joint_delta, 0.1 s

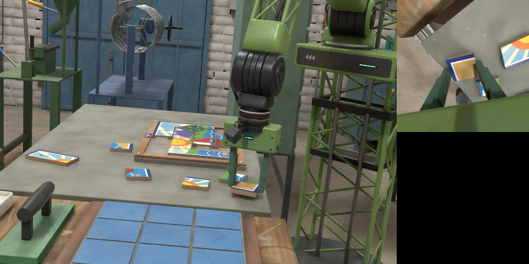R joints -15 64 87 0 29 -6, 932 241 7, 0 0 -100, 37 -93 0, 54. Torso joints 816. Base. Camera 1869 878 391, -75 -62 -24, -65 75 8

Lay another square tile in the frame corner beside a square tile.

R502483516500501483489 B500500500
